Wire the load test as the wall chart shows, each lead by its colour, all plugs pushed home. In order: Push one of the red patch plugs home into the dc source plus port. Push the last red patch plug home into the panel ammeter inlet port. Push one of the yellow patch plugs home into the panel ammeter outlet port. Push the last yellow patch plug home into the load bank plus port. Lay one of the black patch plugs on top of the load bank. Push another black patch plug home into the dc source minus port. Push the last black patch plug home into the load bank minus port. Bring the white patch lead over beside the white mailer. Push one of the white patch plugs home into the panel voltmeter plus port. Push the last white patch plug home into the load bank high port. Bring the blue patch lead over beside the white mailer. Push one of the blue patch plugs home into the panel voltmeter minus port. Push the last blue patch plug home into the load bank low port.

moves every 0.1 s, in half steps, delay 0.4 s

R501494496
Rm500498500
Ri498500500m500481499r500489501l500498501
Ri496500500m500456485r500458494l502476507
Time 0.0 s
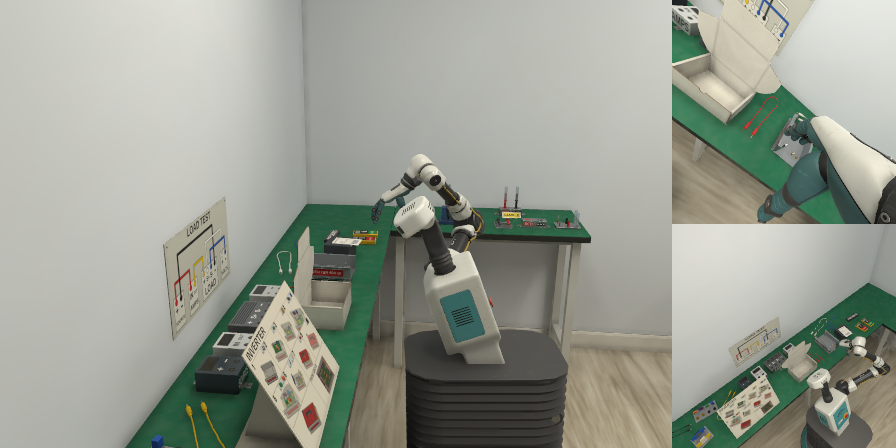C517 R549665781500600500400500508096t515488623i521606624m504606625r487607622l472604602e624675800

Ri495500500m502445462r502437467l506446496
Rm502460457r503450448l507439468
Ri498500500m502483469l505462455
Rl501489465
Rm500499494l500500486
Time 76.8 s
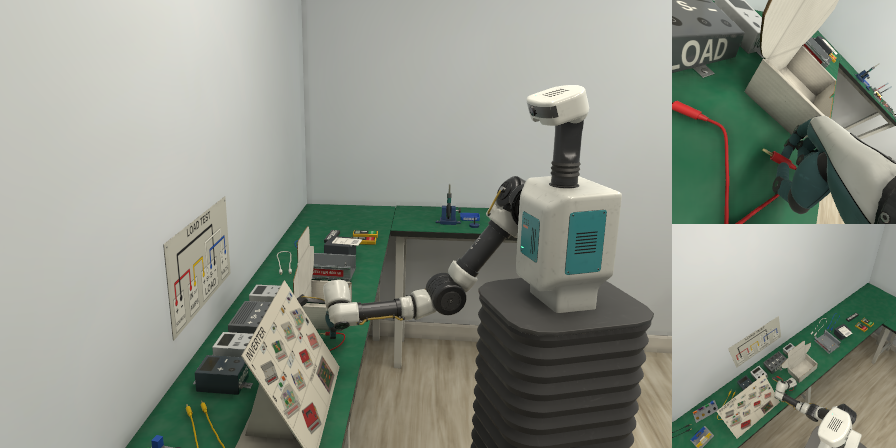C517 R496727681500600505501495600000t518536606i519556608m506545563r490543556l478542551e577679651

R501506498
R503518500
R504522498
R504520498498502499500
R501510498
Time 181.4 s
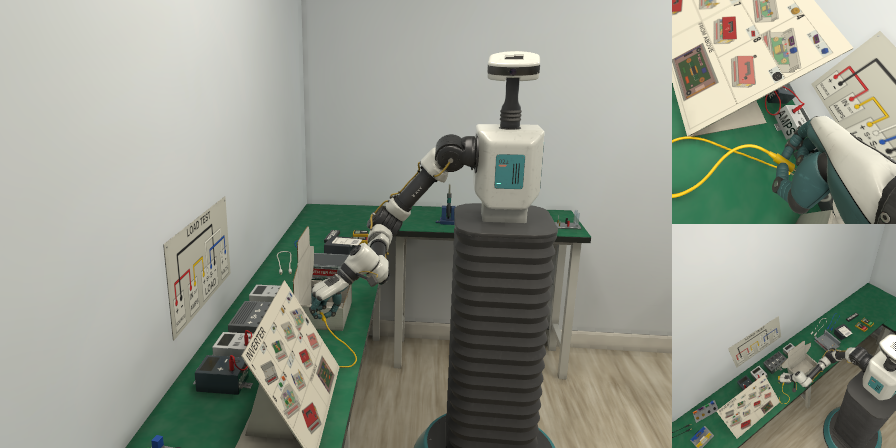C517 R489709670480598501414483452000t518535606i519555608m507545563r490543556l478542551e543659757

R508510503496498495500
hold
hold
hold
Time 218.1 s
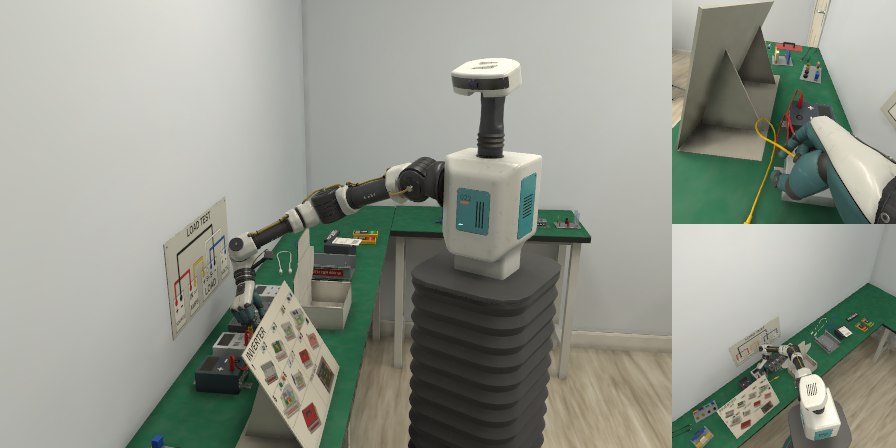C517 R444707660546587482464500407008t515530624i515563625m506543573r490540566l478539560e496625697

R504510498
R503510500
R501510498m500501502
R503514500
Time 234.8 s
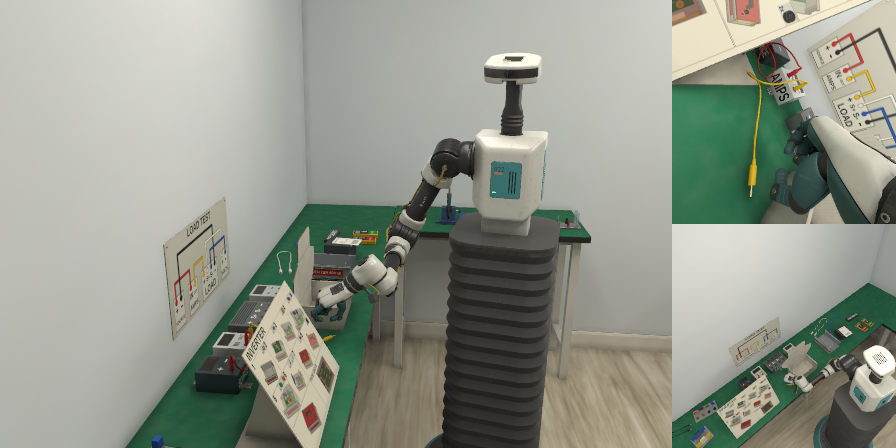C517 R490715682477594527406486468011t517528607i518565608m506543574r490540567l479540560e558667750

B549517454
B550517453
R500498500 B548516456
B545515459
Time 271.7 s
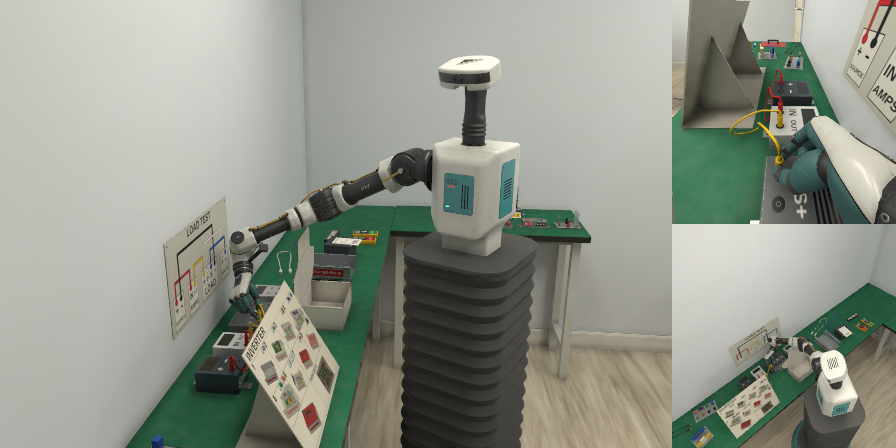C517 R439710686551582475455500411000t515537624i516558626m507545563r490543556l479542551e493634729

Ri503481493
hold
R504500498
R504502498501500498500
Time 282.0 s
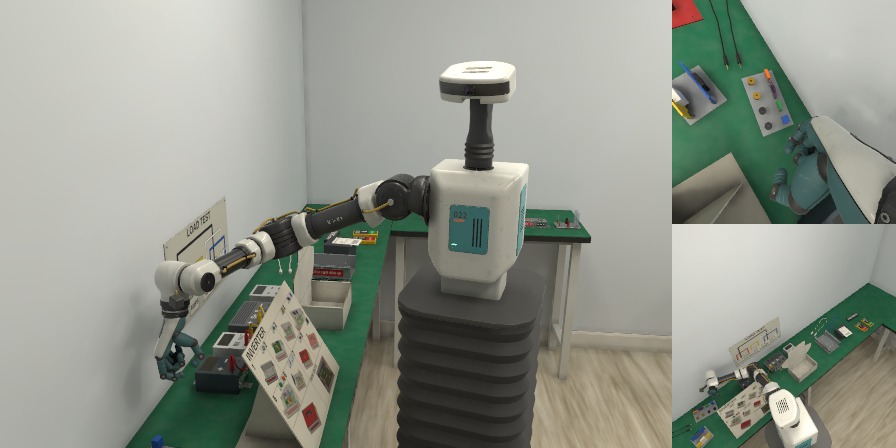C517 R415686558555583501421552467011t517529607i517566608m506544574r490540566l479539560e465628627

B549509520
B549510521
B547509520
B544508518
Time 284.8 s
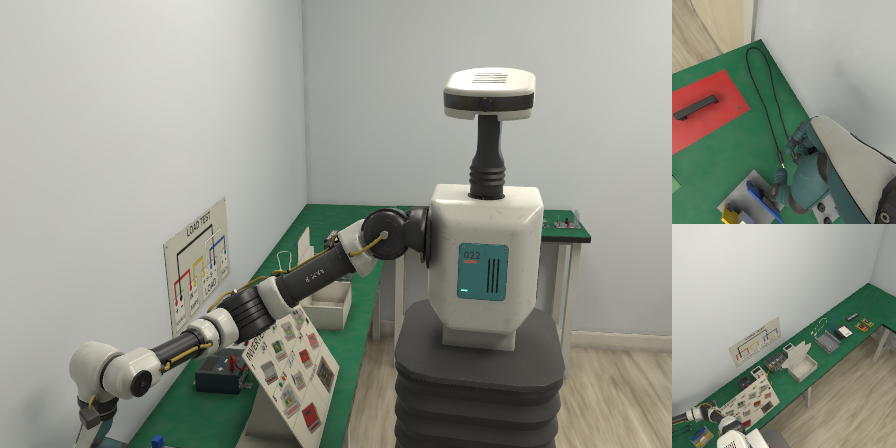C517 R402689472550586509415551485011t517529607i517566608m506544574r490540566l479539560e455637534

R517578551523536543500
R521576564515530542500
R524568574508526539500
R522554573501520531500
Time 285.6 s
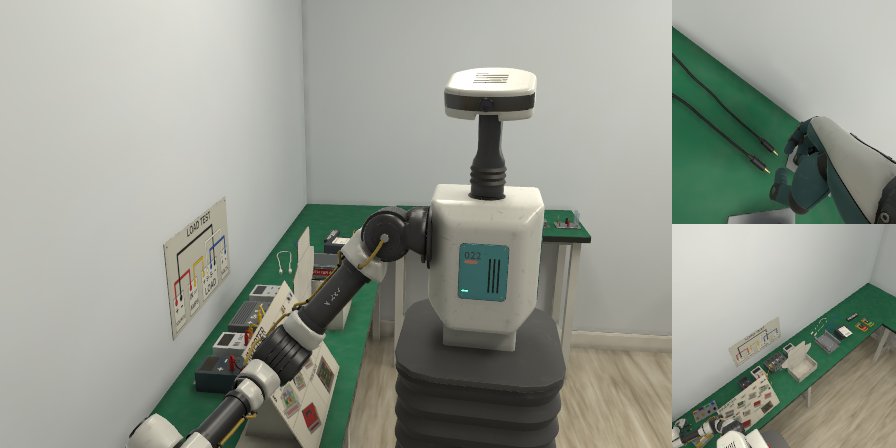C517 R402717489510598518408502540011t517529607i517566608m506544574r490540566l479539560e472658531

hold
hold
hold
R502496501
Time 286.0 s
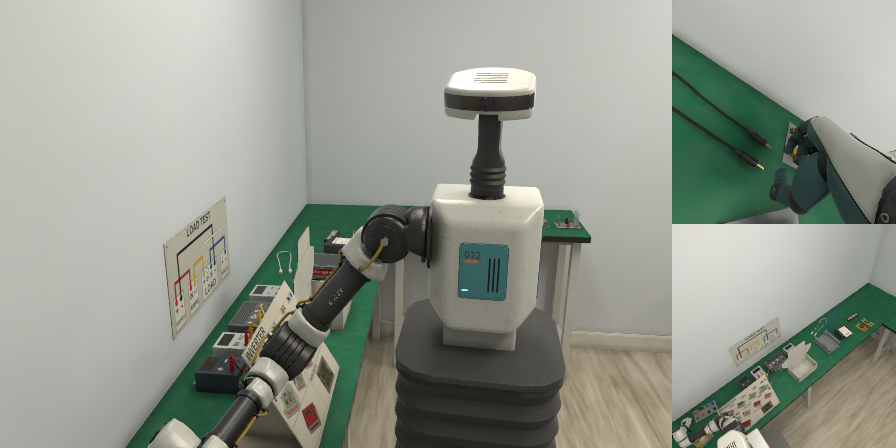C517 R404721495504598517410496544011t517529607i517566608m506544574r490540566l479539560e475661539

R500498500
hold
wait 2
R501506488500500503500
R498516476501500506500
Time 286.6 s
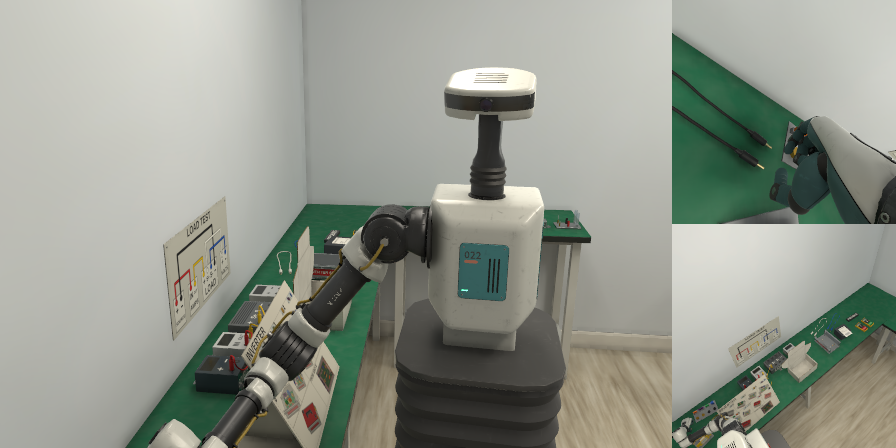C517 R404721495504598518410496544011t517529607i517566608m506544574r490540566l479539560e475661538

R497520468502500507500
R497518468504500508500
R499518472
R500520477502500504500
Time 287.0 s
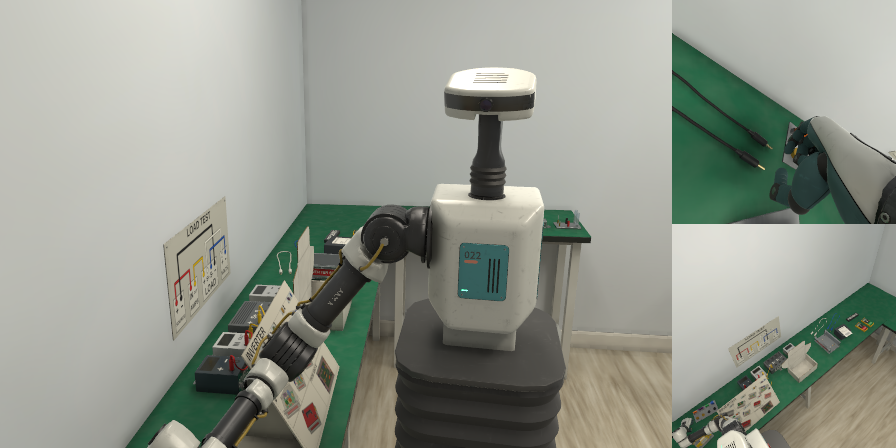C517 R403722494503598518410495544011t517529607i517566608m506544574r490540566l479539560e475661537

R501520488
R501520496
R502516501
R502510501
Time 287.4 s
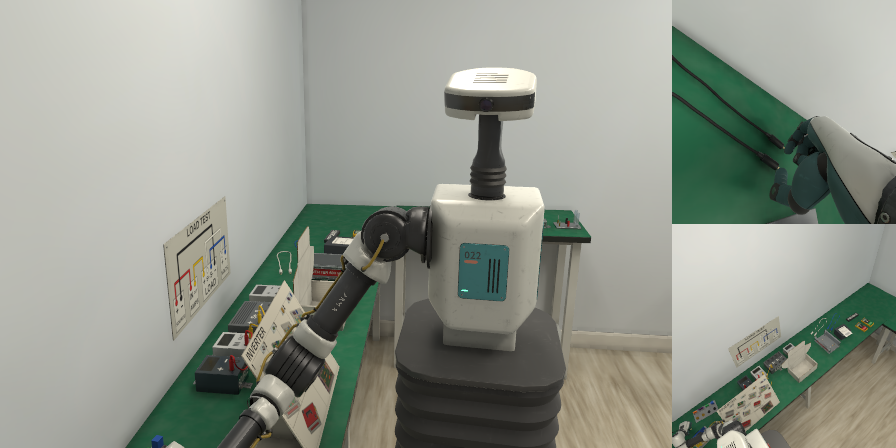C517 R402726488499598520411491544011t517529607i517566608m506544574r490540566l479539560e479663526

hold
hold
hold
R502498501
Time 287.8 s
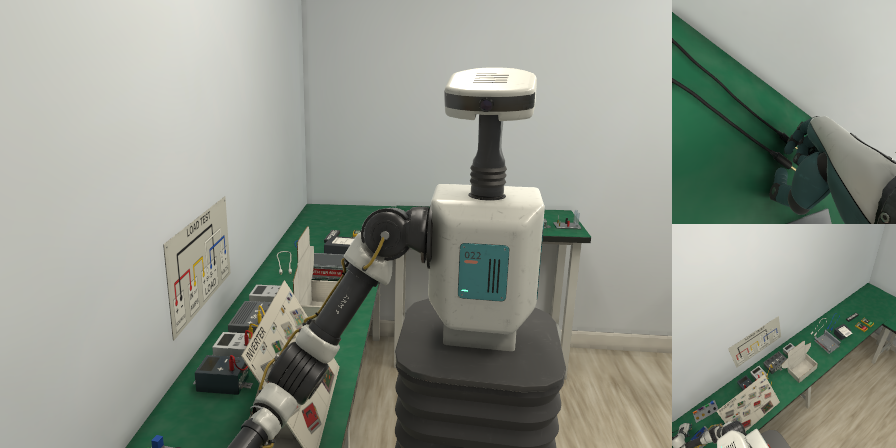C517 R402731486499598520411490544011t517529607i517566608m506544574r490540566l479539560e481663521

hold
R503500500
R503500500
Rt500505500i500495500
Ri501495500
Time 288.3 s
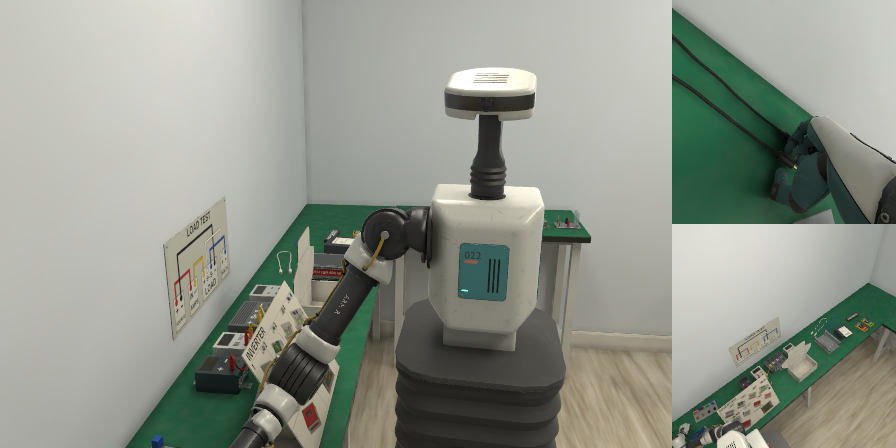C517 R402732486499598520411490544011t517529607i517566608m506544574r490540566l479539560e481663521

Ri501495500
Ri500499500
Ri500501500
Rt501498500i500499500
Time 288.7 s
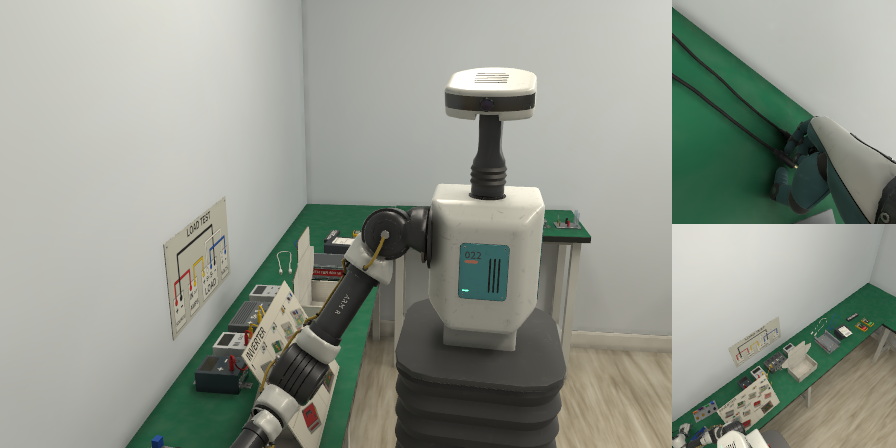C517 R402732486499598520411490544010t517530606i517565608m506544574r490540566l479539560e481663520

Rt501499499i501496498m500500499r500500499l500500499
Rt501501499i501495498m500500497r500500497l500500497
Ri500496498
Ri500498500m500500497r500500497l501500497
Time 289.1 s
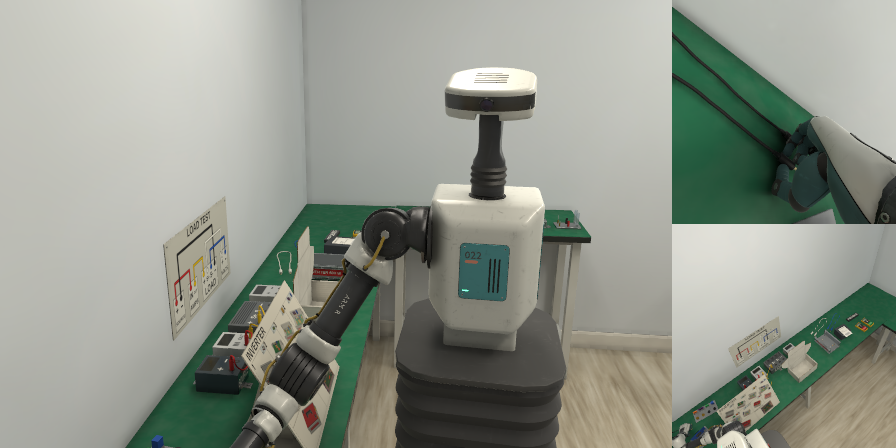C517 R402733486499598520411490544004t517534606i518562608m506544574r490540566l479539560e481663520

R503498500t500502500i500498500m500500497r500500497l501501498
Rm500500497l500500498
Rt500502500i500497500m500500497r500501497l500500498
R502500501i500496499m500500497l500501498
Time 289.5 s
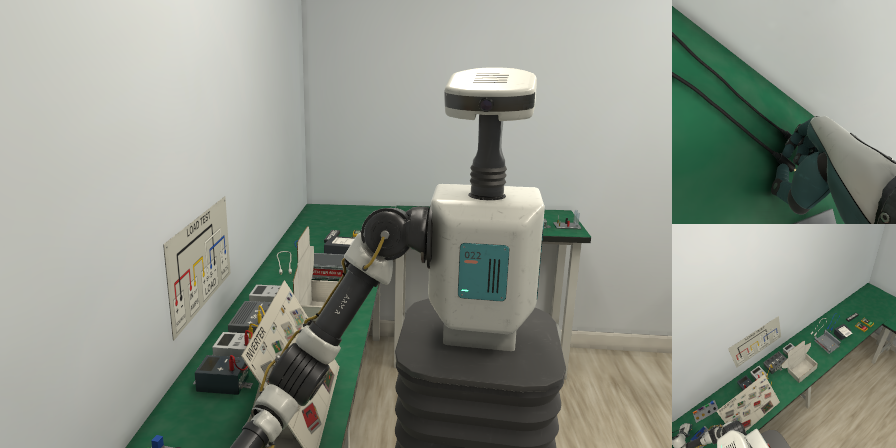C517 R402733486499598520411490544002t518534605i519558606m506544572r490540564l479539558e481663520

Rt500503500m500500497r500501498
Rr500501498l500501499
Rt501503499m500501499l500501499
R503498502
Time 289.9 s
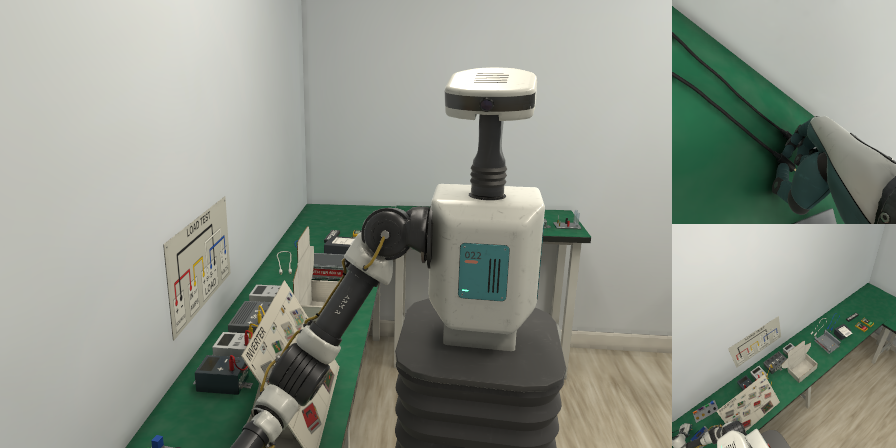C517 R402733486499598520411490544001t518535605i518557607m506544568r490540561l479539555e481663520

hold
R502500501
hold
hold
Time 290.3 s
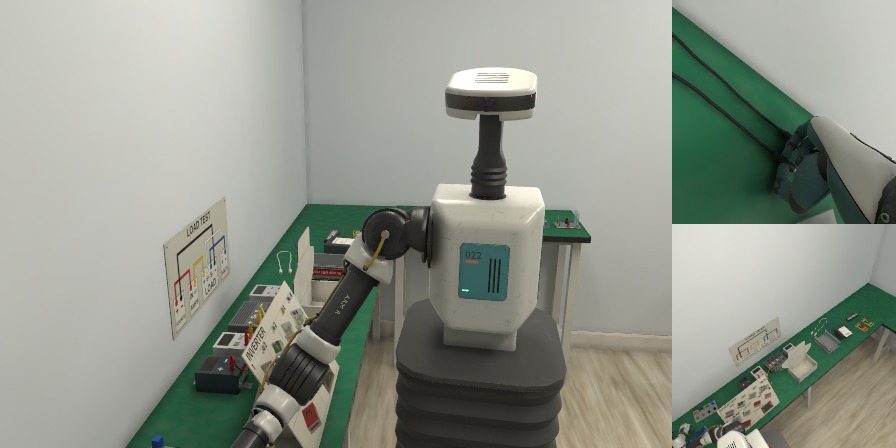C517 R402733486498598520411490544001t517535605i519557607m506544565r490541558l478541553e481663520

R503492500
R504486501
R502482501
R502480501
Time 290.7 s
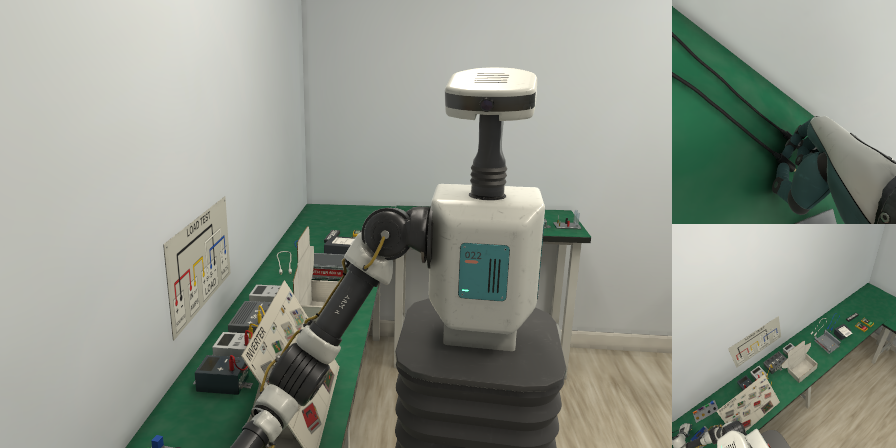C517 R402733486498598520411490544001t518535605i519557607m506545565r490541558l478541553e481663520

R502484501
R503490502
hold
R503496500
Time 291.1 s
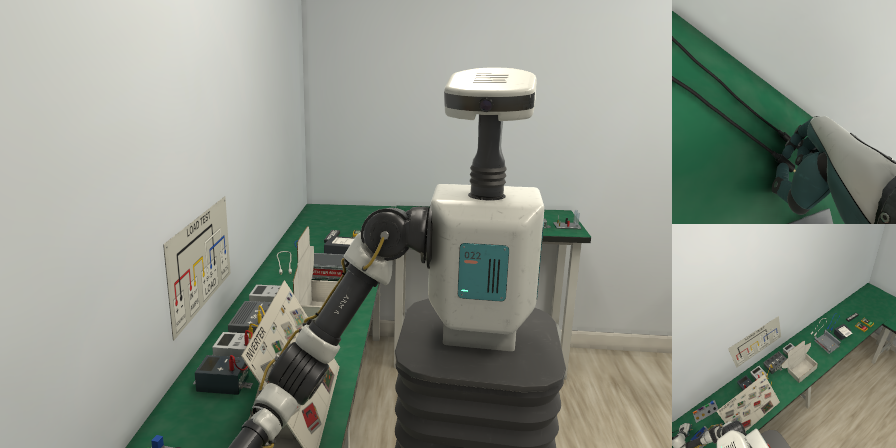C517 R402731486499598520411490544001t518535606i518557607m506545565r490541558l478541553e481664521

hold
R503482500t500506497i501492496
R503454500t501512495i503488493r500501500
R498422499502500504500t501514493i503486491m500500499r499501499
R492398497507500510500t501515493i503485491l500500499
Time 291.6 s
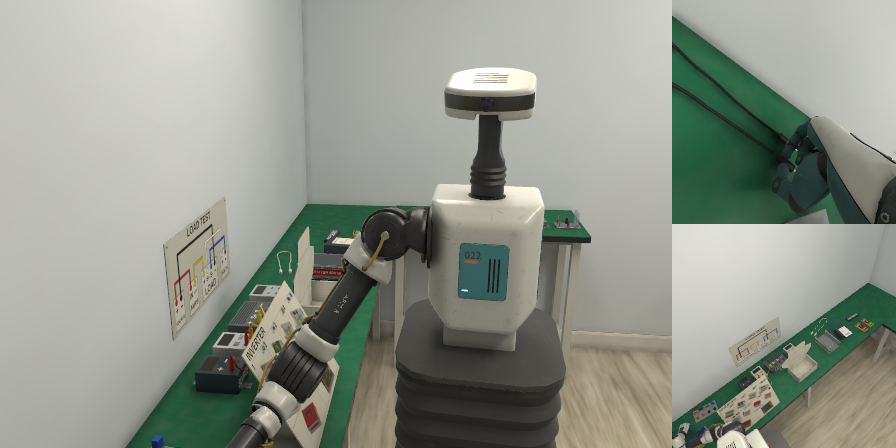C517 R402730487499598520411490544001t518535606i518557607m506545565r490541558l478541553e480663522

R485380493511500516500t501515492r500501498
R480372490514500521500m500500499
R480370490516500522500i503485490
R480370490515500524500
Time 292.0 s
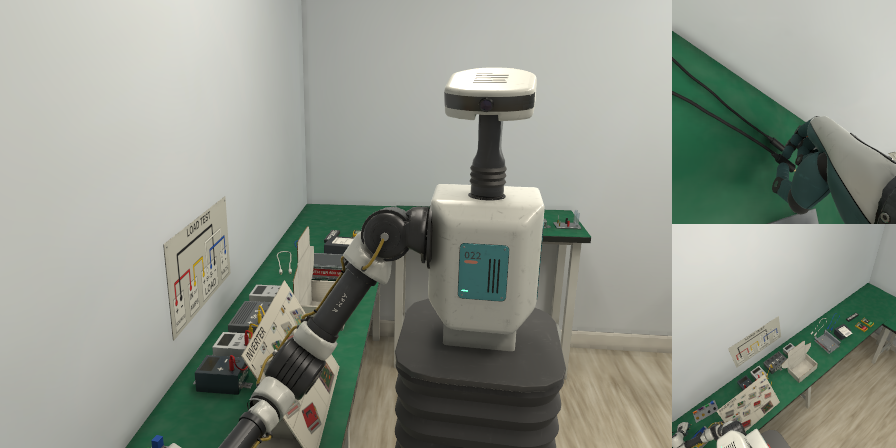C517 R402722486498598520411489544000t518535606i519556608m506545565r490542558l478541552e479663526

R480368493513500525500
R484368495513500525500
R487368497512500527500
R488370499510498526500
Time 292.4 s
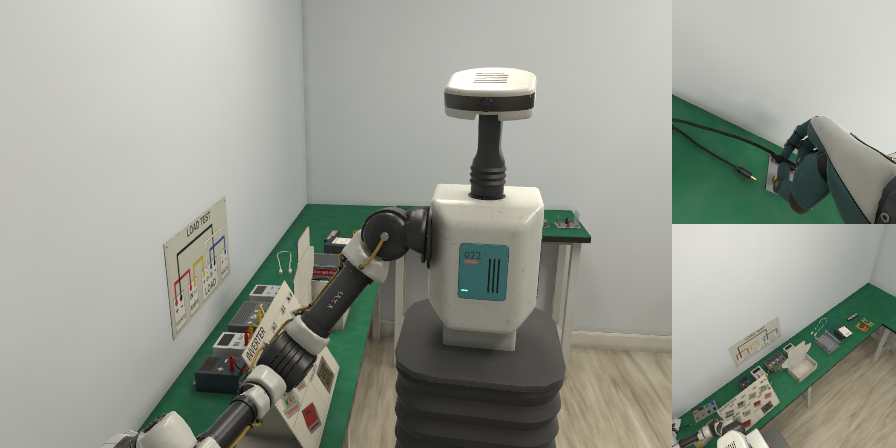C517 R397697485484595529414473542000t517536606i519556608m506545563r490543556l478541551e474659527

R491370498510498526500
R493366500509498527500
R498370503508498526500
R501368506508498526500
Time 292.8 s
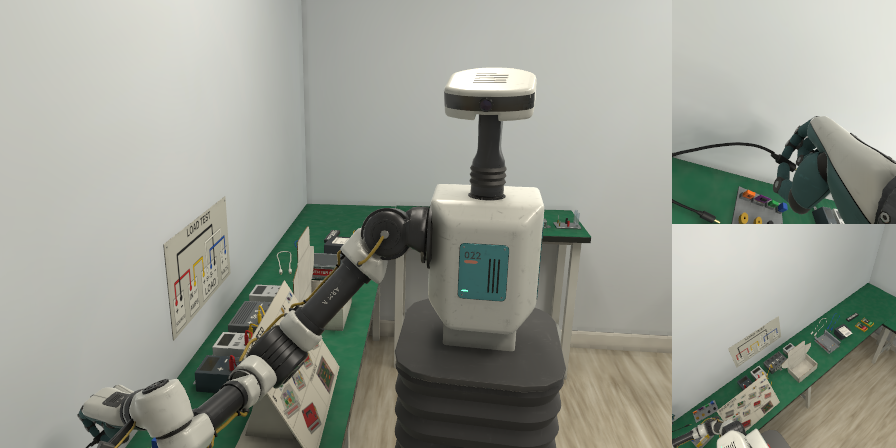C517 R393670484468587537420454539000t517536606i518556608m506545563r490543556l478541551e470655524

R504370508506500525500
R508366509505500526500
R514370511503498525500
R517370513503498525500
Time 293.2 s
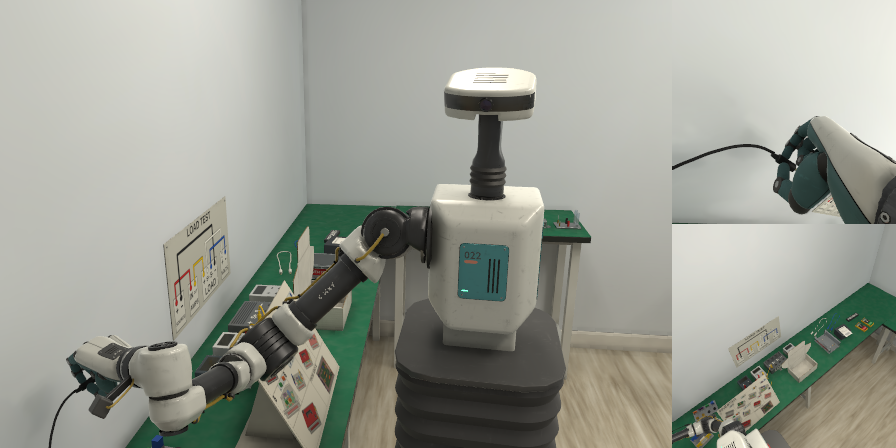C517 R390643484452577541430438534000t517536606i518556608m506545563r490543556l478541551e465650522

R521374516502500524500
R523380515502498524500
R525388514503498522500
R526396512501498521500t502514493i503484489l500501499
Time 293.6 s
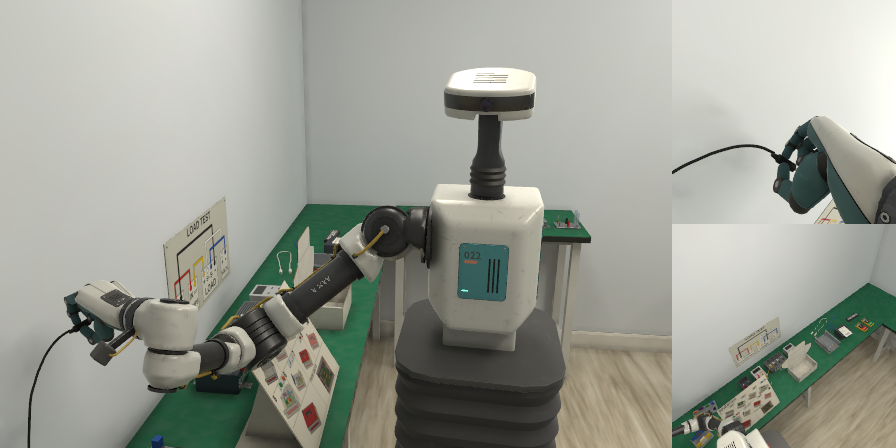C517 R391616486439566543441425531000t517536606i518556608m506545563r490543556l478541551e460643521

R526402512500498520500
R526408512500496520500
R527416511501496518500
R528420509501494518500
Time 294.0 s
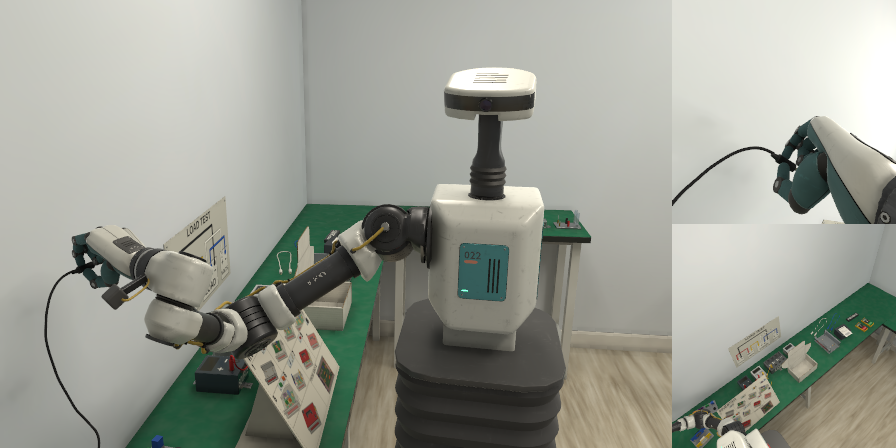C517 R394592489429555544454416530000t517536606i518556608m506545563r490543556l478541551e456636519

R528424509501494518500
R530426508501494518500
R530428508502494517500
R529430505504494518500
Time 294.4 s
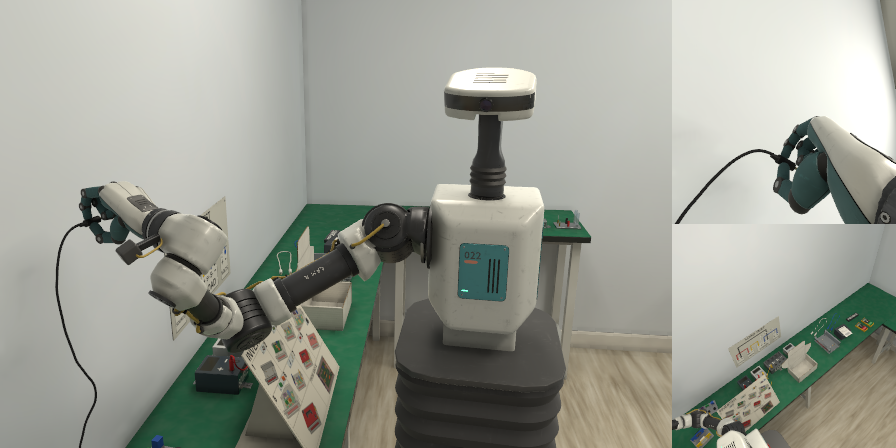C517 R399573491421545542465411529000t517536606i520556608m506545563r490543556l478542551e454632516

R532432504503494520500
R533434503501492518500
R533434503502492517500
R532436502502492517500
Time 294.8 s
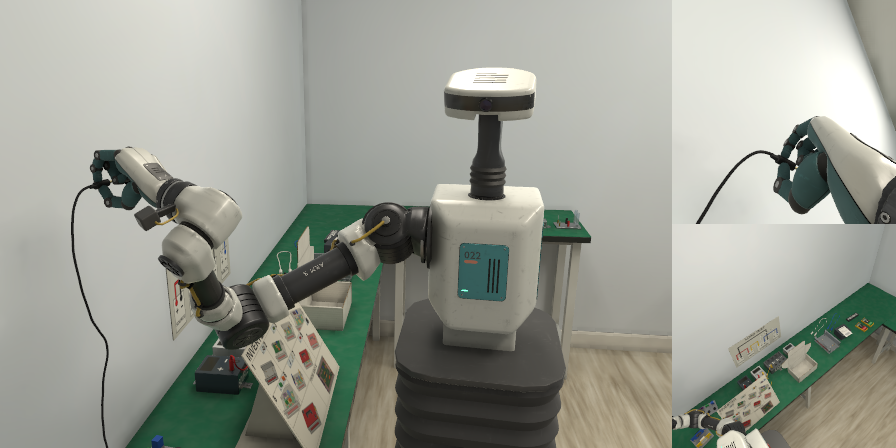C517 R404558493414534539475407527000t517536606i520556608m506545563r490543556l478542551e454628513

R532438502504492518500
R533440500504492518500t504514494i503484488
R533442500502492517500
R532444502502492517500
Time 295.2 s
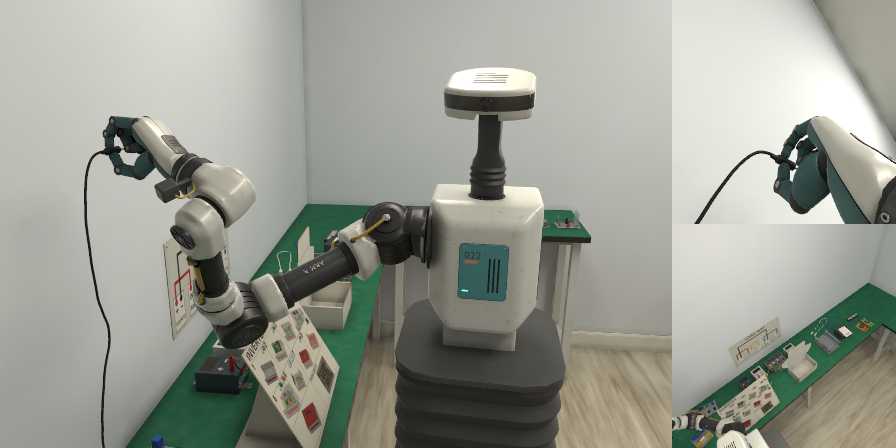C517 R410544493409523535485404524000t516536606i520556608m506545563r490543556l478542551e454625509

R533444503503492520500
R533446503504494518500
R526460502502496514500t501512494i503487490m500500499
R516478502t501510496i502489492
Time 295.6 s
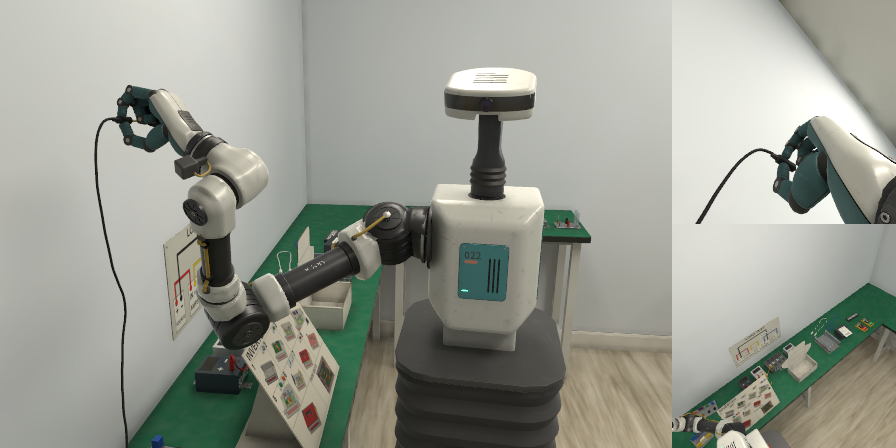C517 R415532493405511530495402522000t518535606i518556608m506545563r490543556l478542551e455623503

Rt501508497i502491493
Rt501505498i500492494
hold
hold
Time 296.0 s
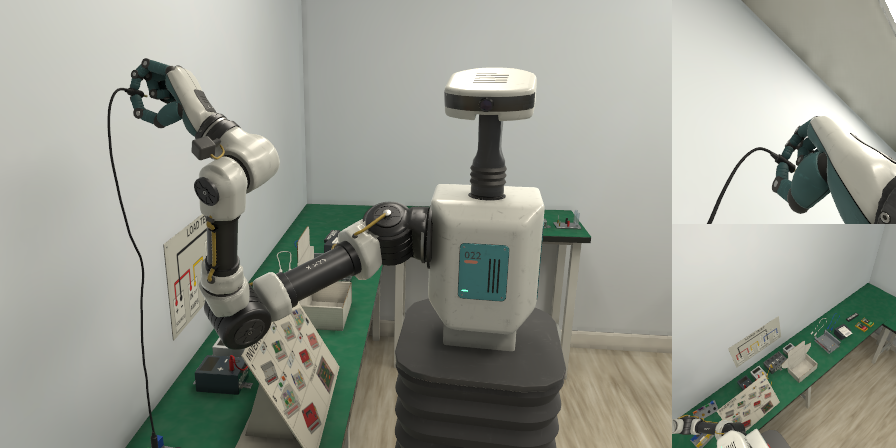C517 R421522493403500526505402520000t518535606i519556608m506545563r490543556l478542551e456620499

Rt501507497 B496499494
B485497482
B472495466
B460494451
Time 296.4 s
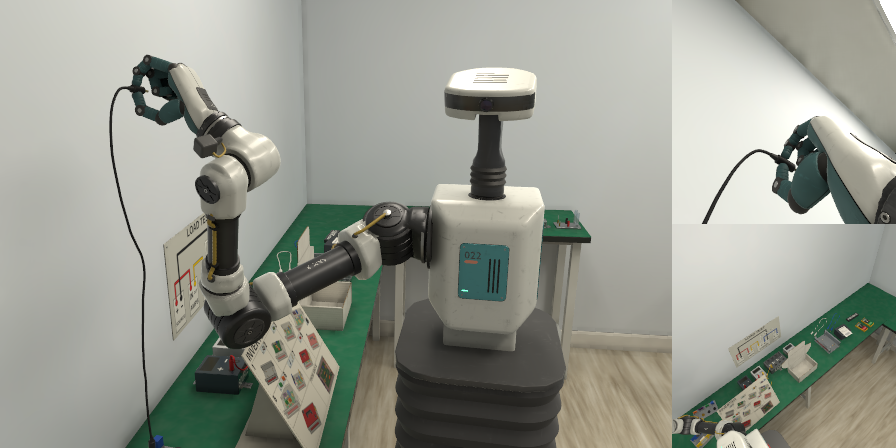C517 R421522494403499526506402520001t518534607i519556608m506545562r490543556l478542551e456620500

B451493440
B446492434
R507496498500498500500 B445492433
B449493437
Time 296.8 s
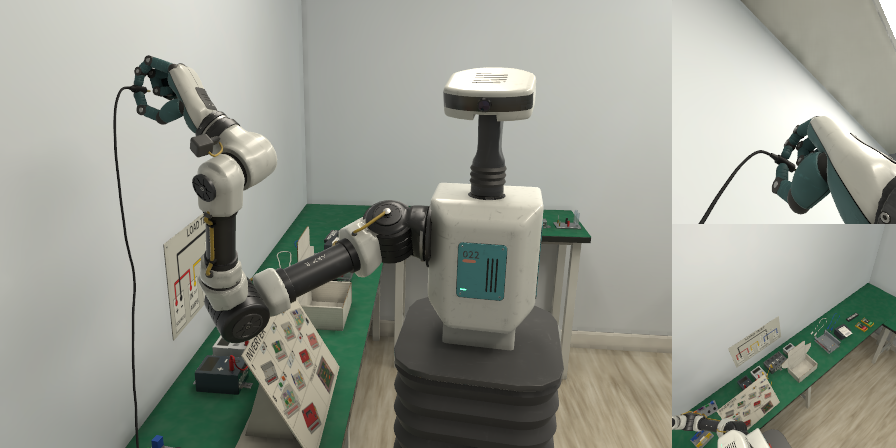C517 R420522504405499531507402519001t518534607i520556607m507545562r490543556l478542551e455620513

B456494445
R503496482 B467495457
B478496472
B491498488
